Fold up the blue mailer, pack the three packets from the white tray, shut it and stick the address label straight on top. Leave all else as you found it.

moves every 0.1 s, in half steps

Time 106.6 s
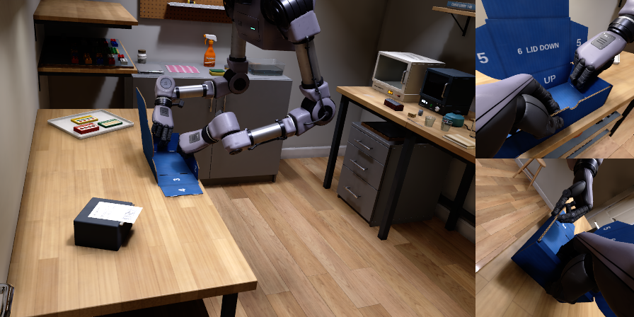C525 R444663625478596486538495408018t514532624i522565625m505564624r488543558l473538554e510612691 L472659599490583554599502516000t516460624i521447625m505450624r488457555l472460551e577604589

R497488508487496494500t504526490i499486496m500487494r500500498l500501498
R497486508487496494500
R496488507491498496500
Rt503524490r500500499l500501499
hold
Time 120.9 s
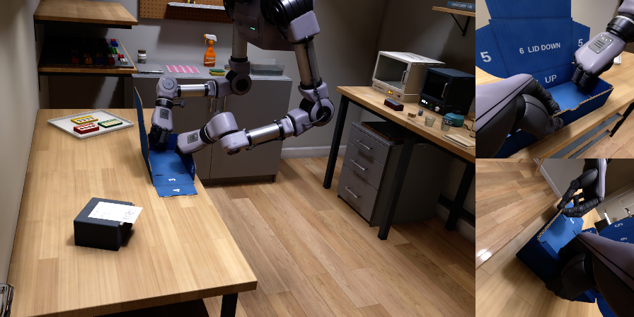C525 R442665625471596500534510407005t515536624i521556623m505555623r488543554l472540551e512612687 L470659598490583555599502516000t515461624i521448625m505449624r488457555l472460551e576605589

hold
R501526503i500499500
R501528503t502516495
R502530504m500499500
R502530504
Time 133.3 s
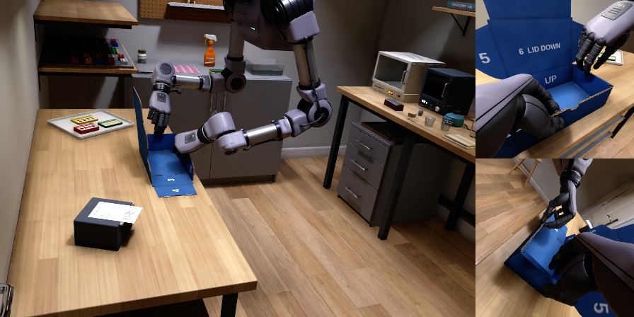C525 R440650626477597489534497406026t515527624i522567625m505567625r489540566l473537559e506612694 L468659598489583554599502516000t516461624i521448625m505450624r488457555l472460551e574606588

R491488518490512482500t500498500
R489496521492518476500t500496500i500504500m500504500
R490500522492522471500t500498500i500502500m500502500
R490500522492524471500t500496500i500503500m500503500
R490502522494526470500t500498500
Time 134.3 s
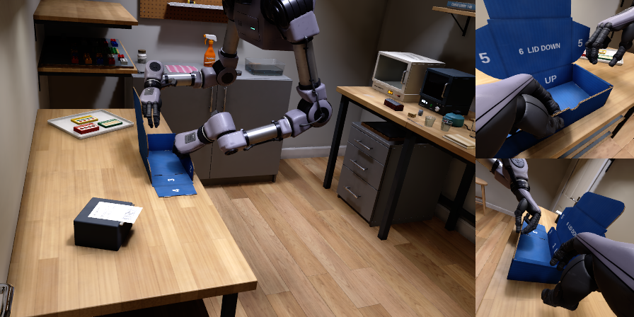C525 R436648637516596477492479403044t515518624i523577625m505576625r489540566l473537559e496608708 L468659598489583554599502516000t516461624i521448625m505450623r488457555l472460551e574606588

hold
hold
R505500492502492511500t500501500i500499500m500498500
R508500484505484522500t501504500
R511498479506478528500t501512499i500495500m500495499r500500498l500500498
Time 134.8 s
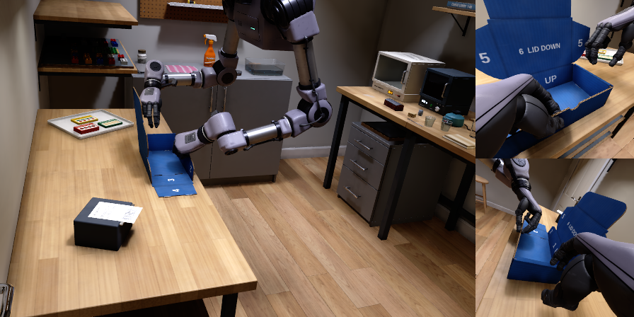C525 R437648636512597480496480402043t515518624i523577625m505575625r489540566l473537559e497609707 L468659598489583554599502516000t516461624i521448625m505450623r488457555l472460551e574606588

R511498479508476529500t500502500i500498500m500498500r500500501l500501500
R511500479508476529500t500500501r500500501l500500501
R511500479508476529500t500504500i500497500m500497500r500500499l500500499
R511500479508476529500t500499500i500499500m500499500r500499500l500500501 Lt502473487i499514494m500510493
R510500478506476528500t500502500i500496500m500496500r500500501
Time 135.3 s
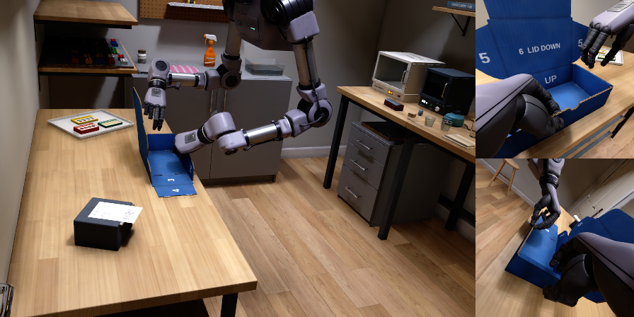C525 R439648630489599487522489403032t515525624i523572625m505571625r489540565l473538559e501611700 L468659598489583554599502516000t516461624i521448625m505450623r488457555l472460551e574606588

R510504478505480525500t500502500i500499500m500499500r500500501l500500501
R509508482505484518500t501510498i500497499m500496499r500501498l500500498
R509518487505490510500t500501500i500498500m500498500r500501500l500500499
R505528489504496505500t500501501i500497501m500496501r500500501
R503544492m500497501l500500501
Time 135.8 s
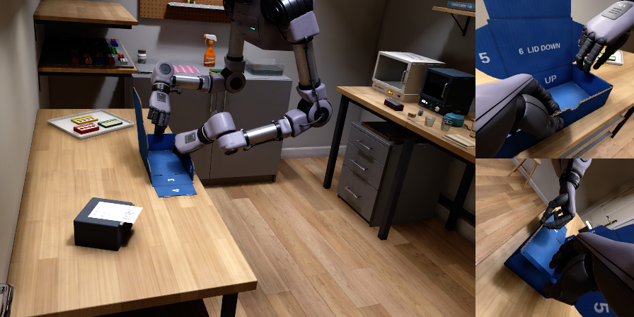C525 R440651626477597489535498406025t515528624i522569625m505567625r489541566l473538559e506612694 L468659598489583554599502516000t516461624i521448625m505450623r488457555l472460551e574606588

R502554494502502501500t500503500i500496500m500496500
R502552497t500503499m500498499
R501544498t500510497i500494498m500495498r500500498l500500499
R501528498t500502500i500497500m500497500r500500499l500499500
Rt500501501i500497501m500497501
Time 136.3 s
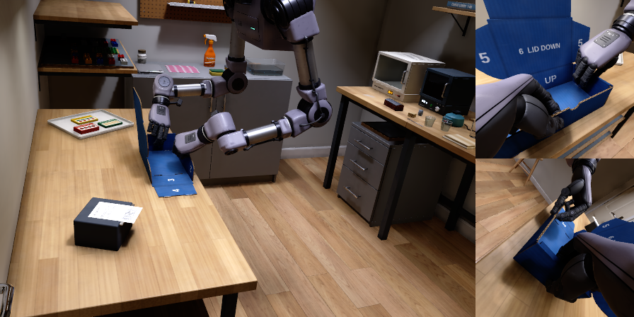C525 R440663625476597490534498406012t515535623i522562625m505561624r489540564l473538559e508612691 L468659598489583554599502516000t516461624i521448625m505450623r488457555l472460551e574606588

R502504501500500500500t500495501i500498501m500497501r500500502l500500501
R502502501498500499500i500495500m500496500
Rt500497500i499494500m500495500
R503504499498498499500i499494500m500495500
R502504501497498498500m500500499
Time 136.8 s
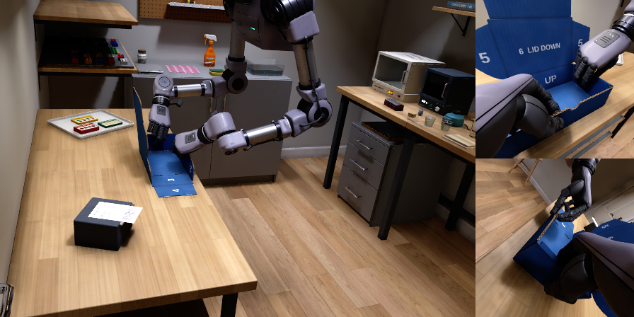C525 R440663625476596488534497406012t515530624i521557626m505557626r489540565l473537560e508612691 L468659598489583554599502516000t516461624i521448625m505450623r488457555l472460551e574606588

R501502503495498497500t500507499i500496498m500497498r500500501l500500499
R501502503491498496500t501517495i499492496m500493496r500500498l500500497
R499502504489498495500t503526490i499487494m500488494r500500497
R499502504495498497500t503525489i499487494m500488494l500500497
R499502502503500499500i499486494m500487494r500500497
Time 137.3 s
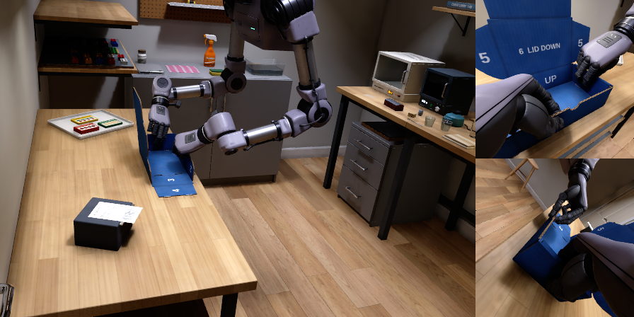C525 R440663625479596481536490407004t515536623i521555625m505555624r489541562l473537557e507612693 L468659598489583554599502516000t516461624i521448625m505450623r488457555l472460551e574606588

R501502498511502502500l500500498
R501502498516504505500i499485494m500487493r500500497l500500498
R501502498513504506500r500501497l500500498
R502504501508504503500
Rt504524490i499486494m500488494r500501498l500501498
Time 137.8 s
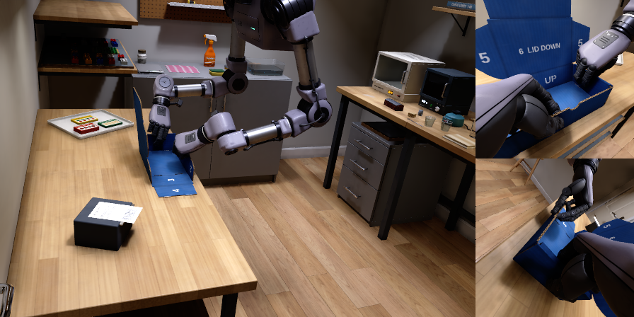C525 R440663625476596491534499406004t515536623i521554625m505554624r488541558l473538554e508612691 L468659598489583554599502516000t516461624i521448625m505450623r488457555l472460551e574606588

hold
hold
R500506500508500503500r500501499l500501499
R501510498514500504500
R503514499514500504500
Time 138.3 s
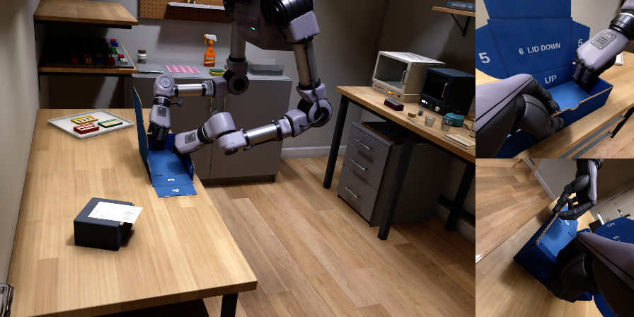C525 R440663624474596496533505406003t515535623i521554625m505554624r488543556l472539552e509612689 L468659598489583554599502516000t516461624i521448625m505450623r488457555l472460551e574606588

R502518501511500502500
R501524503t504526489l500501499
R501528503
R501528503
R502522504
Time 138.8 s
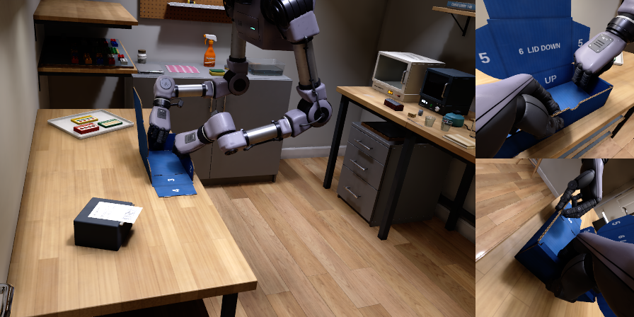C525 R440665624472596499533508406003t515535623i521553624m505553623r488543555l472540551e510612687 L468659598489583554599502516000t516461624i521448625m505450623r488457555l472460551e574606588

hold
Lt501473488i499515493m500509495
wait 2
R501526506501498498500t503523491i499489495m500491496
R503530507t503520492i499490496m500492497
R503530507t502519494i499492497m500493498
R505530508t502518494m500494498
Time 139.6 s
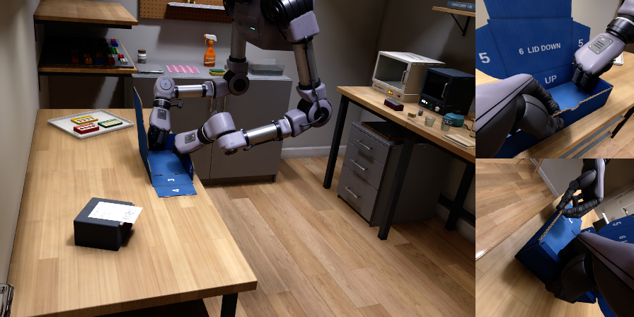C525 R440665624472596498534508406004t515533623i521553624m505552623r488543554l472540551e510612687 L468659598489583554599502516000t516461624i521448625m505450623r488457555l472460551e574606588

Rt502518494i499493497m500495498 L504510501
Rt502517494
hold
Rt502517495i500494498
hold
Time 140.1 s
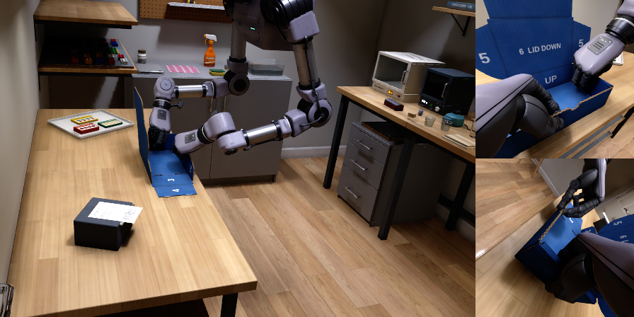C525 R440665624472596499534509406004t515533624i521552624m505552623r488543553l472540551e510612686 L468659598489583554599502516000t516461624i521448625m505450623r488457555l472460551e574606588

Rt502516495m500496499
R503526509
R499512509 L502506501
R497498508 L500502500
R500494507 L502500501
R505492508 L508500503
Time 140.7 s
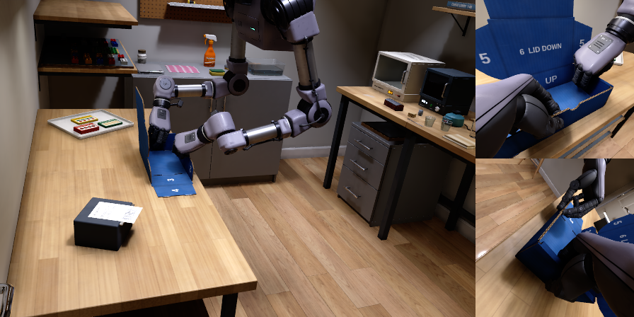C525 R440665625473596499534509407005t515534624i521554625m505554624r488543555l472540551e509613687 L468658598490583554599502516000t516461624i521448625m505450623r488457555l472460551e574606588

R522494510500500500500 L524502506
R539498513 L540504512
R550500518 L554504516
R552500519 L557504518
R548500517 L555504519
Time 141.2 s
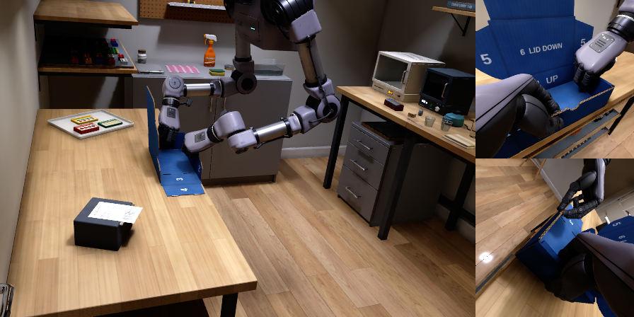C525 R450664628472596499535509407005t515534624i521554625m505553624r488543555l472540551e519611690 L477658601489583554599502516000t516460624i521448625m505449624r488457555l472460551e583601592

R542500516t501513496m500494497 L550504516
R527500510 L532504509
R513500506498500499500t501509497i500495498m500496498 L517504504t503475488i499516492m500511493
Rt500503499i500498499m500499499 L506504502
R499500502497500498500t500500499i500501500m500501500
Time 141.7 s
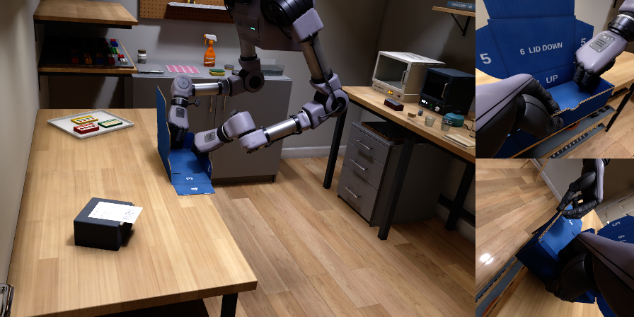C525 R456664630472596499535509407006t515533624i521554625m505554624r488543555l472540551e525609693 L484658603489583554599502517000t516460624i521447625m505449624r488457555l472460551e588597594

R498498503495502497500t500499500
R498496503495502497500 L503502499t502480492i499512494m500509495
R499490502495500497500 Lt501493498i500504499m500503499
R499478502492500497500t500498500i500501500m500501500r500500499 Lt500501500i500499500m500499500
R499458504492500497500t500495500i501507500m500507500r500500501l500499501
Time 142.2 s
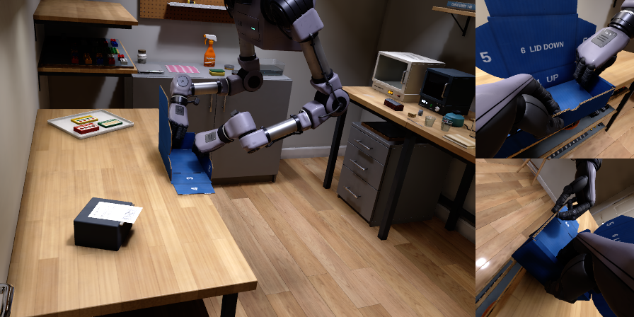C525 R456661630474596494534503406009t515532624i521556625m505556625r488543556l472540551e524609696 L485659603490583554599502517000t516462624i521447625m505448624r488457555l472460551e588597594

R498444506494500498500t500499500i501506500m500506500r500499503l500499503 Lt500498500m500501500
R497442508497500498500t500497500i501507500m500506500r500498505l500499504 Lt500498500m500501500
R497452508i500503500r500499505l500499505 L500494500t500500499i500498500m500498500
R503468492499500502500t500494500i500505500m500506500r500499505l500499504 L499468497t500504498i501494500m500493499r500501501l500500501
R511482469t500497500i500502500m500503500r500499505l500499504 L502442494t500500499i500499500m500497500r500501503l500501503
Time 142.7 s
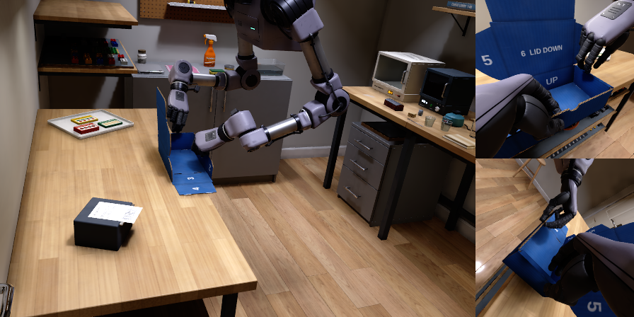C525 R456648632475596491534500406023t515527624i522565625m505565625r489541562l473538556e522609700 L484656603489583554599502517005t516464624i521444625m505445624r488457555l472460551e589597594

R521492447498500506500t500495501i500505500m500505501 L508446488499502502500t500503500i500497500m500497500r500501503
R522502440497500508500i500503500 L512464486498504503500t500505501i501495500m500494501r500501505l500501504
R518514450494500506500t500494500i501505500m500506500r500500501l500500501 L515480484495510508500i501493500m500493501r500501505l500501504
R509526465493498503500t500498500i500501500m500502500 L516488482488518514500t499504500r500501505l500501504
R501542477493498500500t500496500i500504500m500504500 L518494480485522516500r500501504l500501503
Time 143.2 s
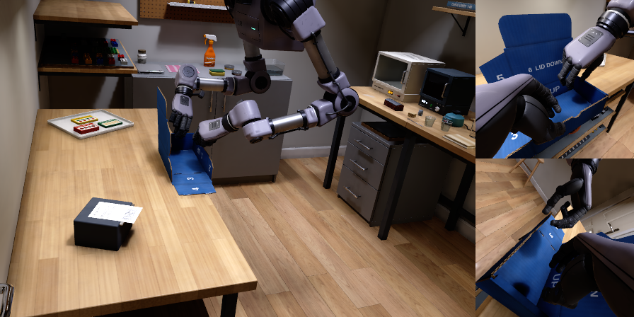C525 R460650619471595488535499406036t515520624i523571625m505571625r489540566l473538559e531608684 L487647599488585551599508509018t515470624i522436625m505437625r489459563l473462557e594594586

R499554483494498498500t500498500i500502500m500502500 L520496480482524520500m500499500r500501503
R499558483496498499500t500495500i501505500m500505500 L520498480481526521500l500500501
R500556486t500498500i500502500m500501500 L520500480481528521500r500500501
R499548490t500496500i500504500m500504500 L520502480481528521500
R499538494t500493500i501506500m500506500 L520502480481526521500
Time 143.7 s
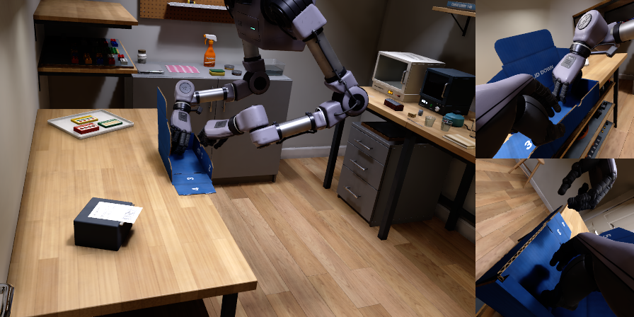C525 R460664614471594484536495407045t515516624i523576625m505576626r489540566l473538559e530609681 L492646593483590540595526483020t515470624i522436625m505436625r489460566l473462559e599591578

R498532496i501507500m500507500 L519502481480526520500
R498528499t500497500 L520502480480526520500
R497522501t501500500i500502500 L520504480482524520500
R497524501t501501500 L522508481482524520500
L520514480482524520500
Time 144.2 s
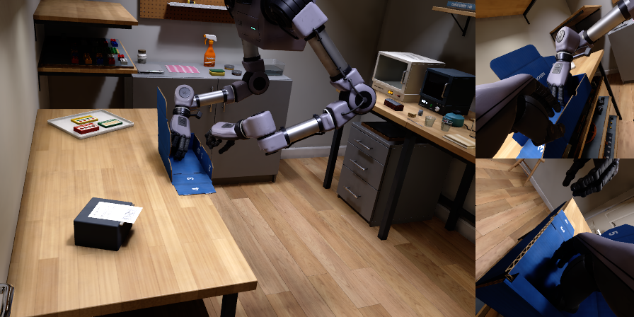C525 R459667614471594485535496407057t514510624i524582625m505582625r489540566l473538559e529609681 L498647588474592529583537457020t515470624i522436625m505436625r489460566l473462559e602587572

L521516478481526519500
R499524502t501501501 L521520478482524517500
L520522480482524520500
L519524479482524520500
Rt502501501i500501501 L516524479482524520500
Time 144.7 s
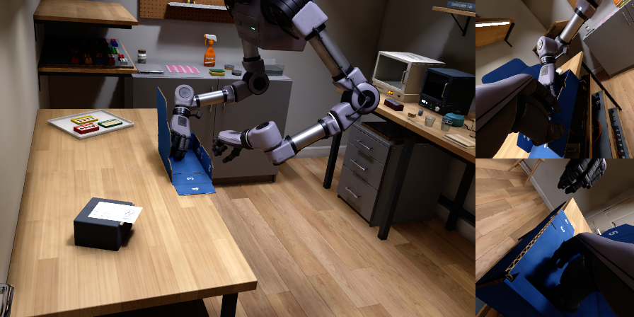C525 R459667614471594485535496406057t514511624i524582625m505582625r489540566l473538559e529609681 L503653582463591521564541435020t515470624i522436625m505436625r489460566l473462559e603586567

Rt502501501 L516530475481526519500
L516538472481526519500
L514544468482524520500
L514546468485522516500
L508532477489514510500
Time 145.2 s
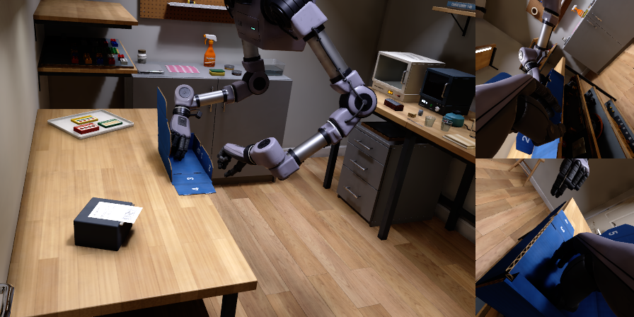C525 R459667614471594485535496407056t514511624i524582626m505582625r489540566l473538559e529609681 L506663575452586517540539417020t515470624i522436625m505436625r489460566l473462559e600589562

Rt503501501
hold
Ri500501500
Rt503501500 L496500499500500500500
L478504493501504498500t500497500m500501500
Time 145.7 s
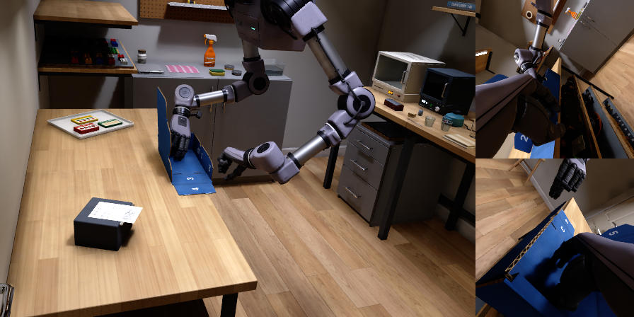C525 R459667614471594485535496407056t514511625i524582625m505582625r489540566l473538559e529609681 L506664574452586517538538415020t515470624i522436625m505436625r489460566l473462559e599589562

L455506488505508496500t500500501
L443504482510510492500t500499500
L442500483513510487500t501494498i500503499m500503499r500500499l500500499
L442498491514510483500t500499500i500502500m500501500r500500501l500500501
L440498501514508483500t500498500i500499500r500501500l500500501
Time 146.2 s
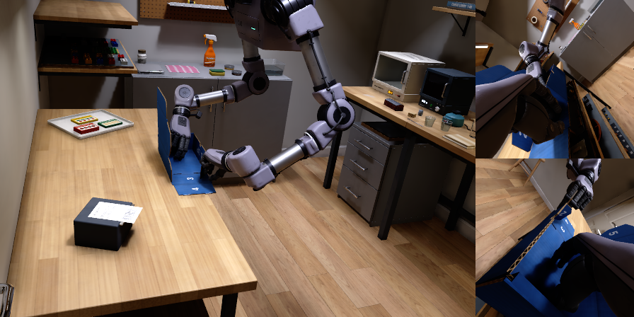C525 R459667614471594485535496407057t515511624i524582625m505582625r489540566l473538559e529609681 L492665571462588529534542416014t515467624i522438625m505439624r489460566l473462559e584599557

L447498516512506482500t501492498i500502499m500502499r500500498l500500499
Rt504501501 L458496525508504481500t502484494i499507498m500506497r500500497l500500497
L470492535499504480500t501486495m500506498r500500497
L479488543491504480500t500493497r500500497l500500498
L484490547483504479500t500499500i500501500r500500497l500500498
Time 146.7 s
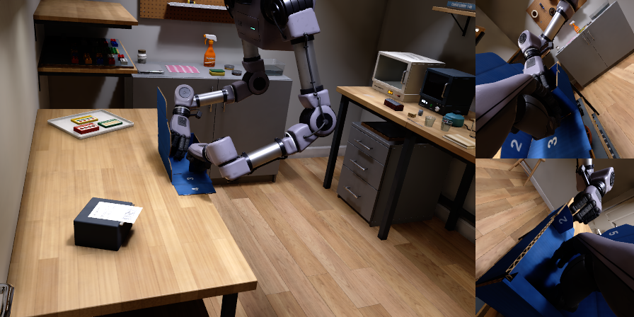C525 R459667614471594485535496407057t515511624i524582625m505582625r489540566l473538559e529609681 L484664580479593530538536415000t516454619i521443623m505445622r489460562l473462556e572606561

L483494548477502480500t499514505i500496502m500492504r500500504l500500503
L486498551473502480500i500494503m500493504
L489502553472502481500m500495502
L498504544475502486500i500497501
L501504532481500492500t500501500i500499500m500501499
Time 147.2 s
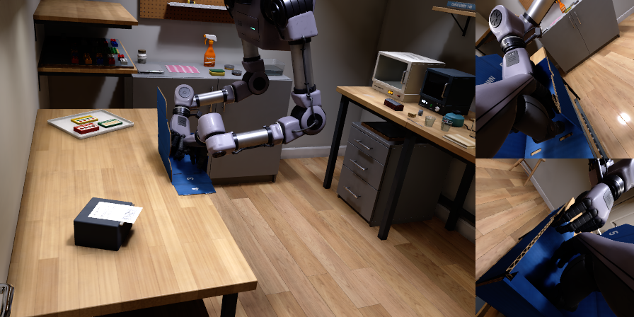C525 R459667614471594485535496407056t515511625i524583625m505582625r489540566l473538559e529609681 L482664591494600508540510409014t515467624i522438626m505438625r489460566l473462560e568609575

L486504507495498508500m500501500
Ri500500501 L467502485506498523500i500501500
L460500469509498534500
R500526500 L466502464509498537500i500501500
Rt503501500 L476504460509498534500i500501500
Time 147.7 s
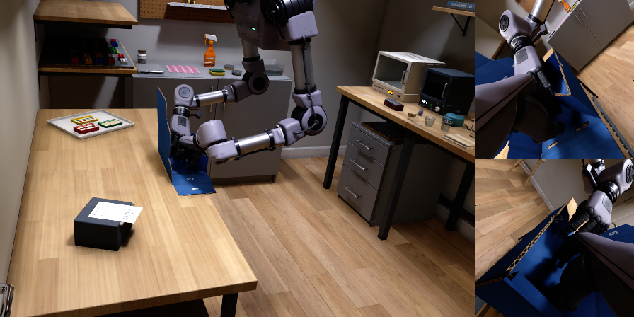C525 R459667614471594485536496407056t515511625i524582626m505582625r489540566l473538559e529609681 L473664586471595512538523411013t515467624i522438626m505439625r489460566l473462560e568609573

L482504450508498529500i500501499
L499502435512498522500
L511502417515498517500
L510502404516500505500
L498500403516500494500
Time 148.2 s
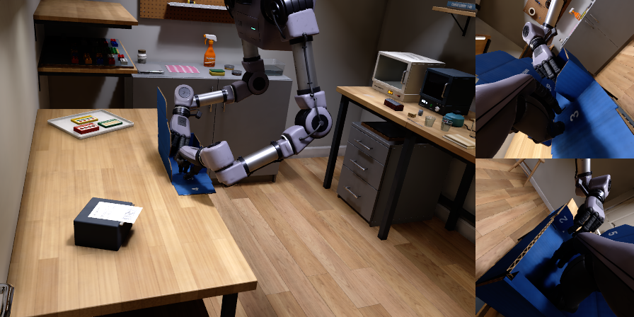C525 R459667614471594484536495407057t515510624i524582626m505582625r489540566l473538559e529609681 L473665567459588524535539415013t515467624i522439625m505439625r489460566l473462560e569606559

Ri500501500 L485500406517502485500
L480500418515502481500
L483498449509500487500
hold
Rt503502501 L502502501499500497500
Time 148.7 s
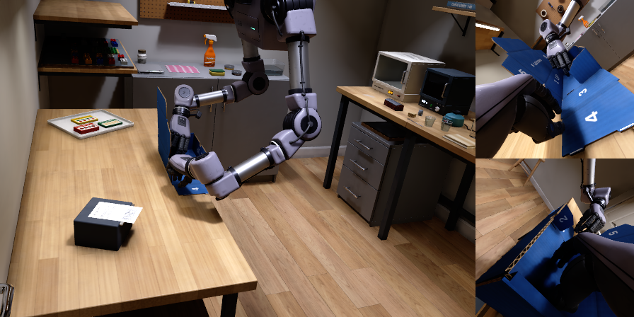C525 R459667614471594485535496407057t515510624i524583625m505582625r489540566l473538559e529609681 L470665554468589532539543418013t515467624i522439625m505439625r489460566l473462560e558606547

hold
hold
L468502486507502490500
Ri500499500 L438504478513502480500
Rt503502501 L426500500514502483500
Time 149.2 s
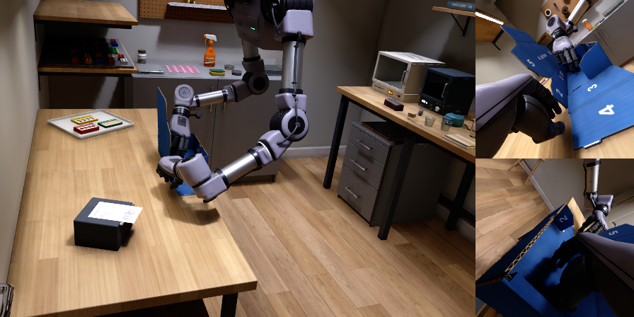C525 R459667614471594485535496406057t515511624i524583625m505582625r489540566l473538559e529609681 L462665551476590537542544420013t515467624i522439625m505439625r489460566l473462560e548606545

L454502534508500491500
L500504548503496502500
Ri500499500 L536502540498494511500
L554502531495490518500
Rt502501500 L548502529495490526500
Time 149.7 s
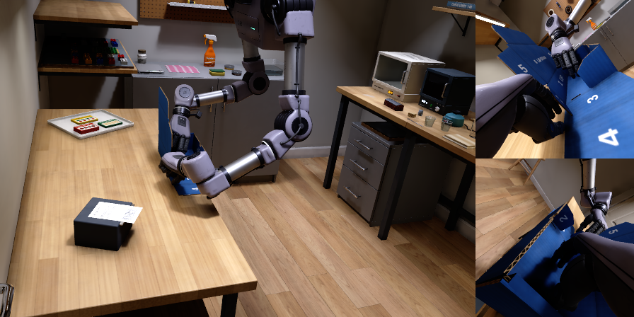C525 R459667614470594486535497406057t516511625i524583625m505582625r489540566l473538559e529609680 L465665561468588536542547423013t515467624i522439625m505439625r489460566l473462560e552608551

L541502532496490531500
L533502533497488534500i500500501
L524502537493488536500
Rt501502501 L510500540490490534500
L499498545486492529500
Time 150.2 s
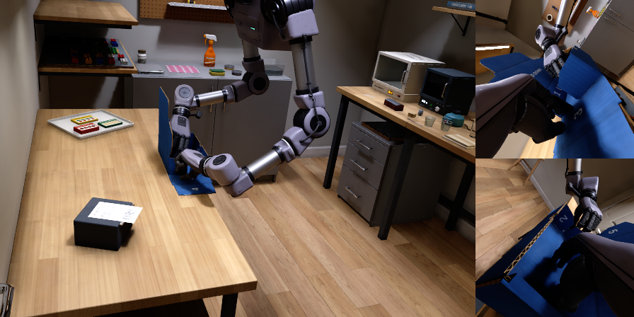C525 R459667614470594485535496406057t515510624i524583625m505582625r489540566l473538559e529609680 L470665570440576527534554423012t515467624i522440626m505439625r489460566l473462560e568607563

L491494547480492523500
L488494552474492514500
Ri500498501 L484496557469490504500
Rt501503501 L478502555468490498500i500500499
Rt501503500 L475500546470490495500i500499499m500497500
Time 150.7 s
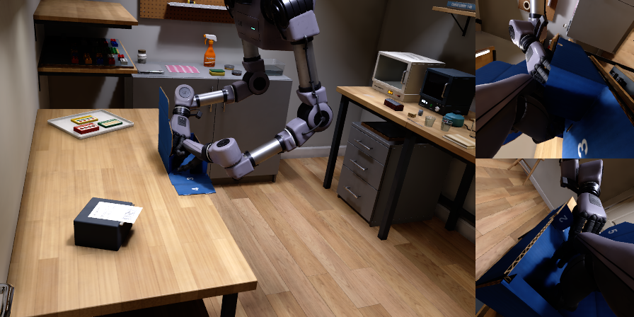C525 R459667614471594485535496406057t515511625i524582626m505582625r489540566l473538559e529609680 L465665583434575503537536414012t515467624i522440625m505441625r489460566l473462560e573607579

L485488531474494495500i500499500
Rt501500500i500500499 L503468514481498497500t500502500i500498500m500495500
Rt500504500i500497500m500497500l500500499 L530444498490502501500m500496501
Rt500507500i500496500m500496499r500500497l500500497 L549428487495504504500t500502500i500498500m500496501
Rt500506500m500498499 L562442471497506508500t500502500i500498500m500496501
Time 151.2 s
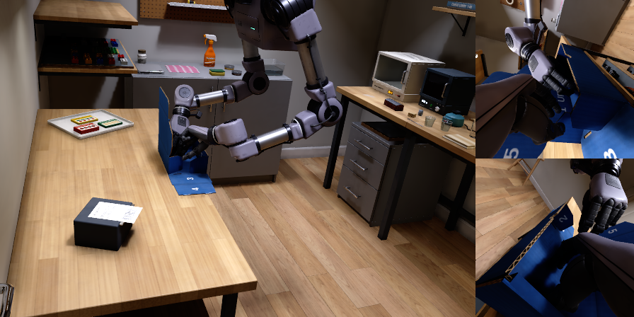C525 R459667614471594485535496406055t515511624i524583625m505579625r489540564l473538557e529609681 L471652584434575492538524411018t515469624i522437625m505435625r489460566l473462560e582603583

Rt500505500i500497500r500500497l500500498 L566466457496508509500t500502500i500497500m500498500
Rt500503500i500497500m500502500r500501498l500501498 L570490443493508510500t500502500m500500499
Ri500498500l500501499 L573504435491506511500t500502500i500498500m500500499
Rt500502500 L575524439488504511500t500502500
Rr500499501l500499501 L580540447485502512500t500502500i500498500m500498500
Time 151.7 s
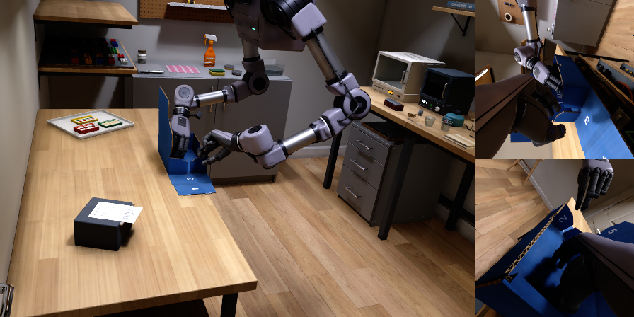C525 R459667614471594485535496406057t515510624i524582625m505581625r489541562l473539556e529609681 L489652569427568491530521407023t515472624i522434625m505434625r489460566l473462560e598591567

Rr500499502l500499502 L578550458483500515500
Rt500502501i500499501 L568548465483498515500t500501500
Rm500501501 L542534480
Rr500500501l500500501
L501504498497498501500
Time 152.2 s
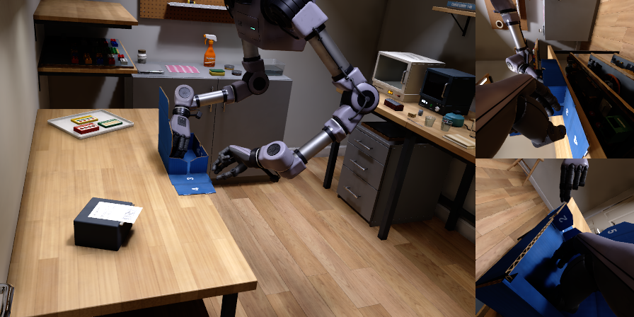C525 R459667614471594485535495406057t515510624i524582625m505582626r489540564l473538558e529609681 L500659563422560486529515405026t515473624i522433625m505432625r489460566l473462560e603586568

Rr500500501
hold
L504506501t500501500i500499500
Rl500500501 L519542503494500506500
L533578505485500512500t500502500i500499500m500499500
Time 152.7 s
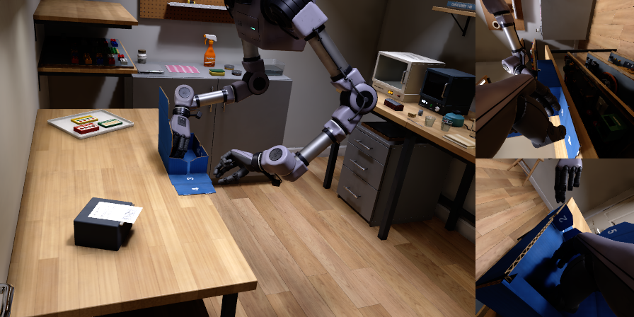C525 R459667614471594485535495406057t515510624i524582626m505582626r489540565l473538559e529609681 L503665564420558483529512405027t515474624i522432625m505432625r489460566l473462560e603587570

L524586504483498515500i500499500
L504572498485498516500t500502500i500498500m500498500
L477546487490498512500
L462524482494500506500t500502500i500498500m500498500
L461504479t500503500i500498500m500497500
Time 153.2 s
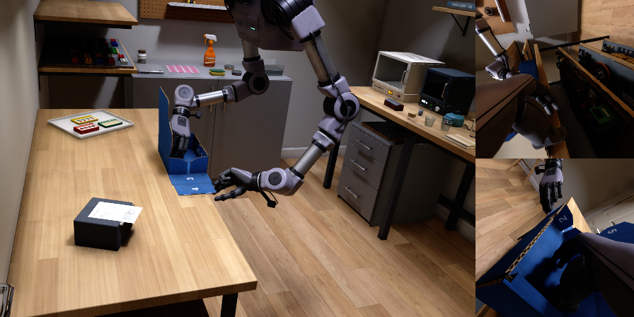C525 R459667614471594485535495406057t515510624i524582626m505582626r489540565l473538559e529609681 L499678561415547477529506405032t515477624i523429625m505430625r489460566l473462560e592596577

L476490482498500499500i500498500
L491478485500502500500t500504500i500496500m500496500
L499468487502504501500t500502500i500498500m500498500
L499460490505510503500t500505500i500495500m500495500
L497454493508514503500t500502500i500498500m500498500
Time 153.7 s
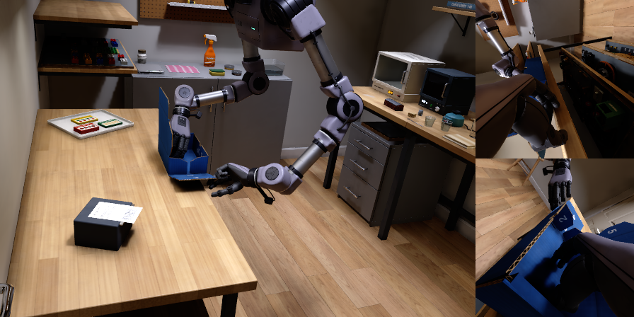C525 R459667614471594485535495406057t515510624i524582626m505582626r489540565l473538559e529609681 L497671558413546482524508403042t515482624i523424625m505425625r489460566l473462560e594595572

L493454500511518502500t500505500i500496500m500494501
L491454506511520502500t500502500i500499500m500496501
L485456512513522502500t500505500i500496500m500493500
L482458517514522500500t500501500i500498500m500496500
L477460524519524496500t500504500i500496500m500493500
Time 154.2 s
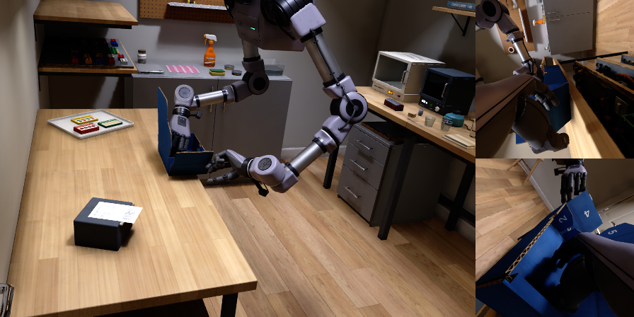C525 R459667614471594485535495406057t515510624i524582626m505582626r489540565l473538559e529609681 L494659562412547504506519402052t515486624i523420625m505418625r489460566l473462560e594593562

L477464528523526491500t500502500i500498500m500496500
L475468527523524484500t500505500i500496500m500493500
L476474525523520479500i500496500m500494500
L477480521523516476500
L476484518522512474500
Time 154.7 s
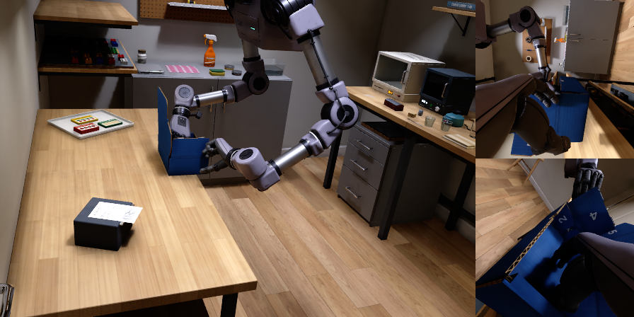C525 R459667614471594485535495406057t515510624i524582626m505582626r489540565l473538559e529609681 L488653570423557529493538408063t514491624i524415625m505411625r489460566l473462560e587597557

L473486516520510470500m500499500
L471486515520510470500m500501500
L469484515517510470500m500502500
L466484516515508469500t501499500i500502500m500501500
L467488517515506467500m500504500
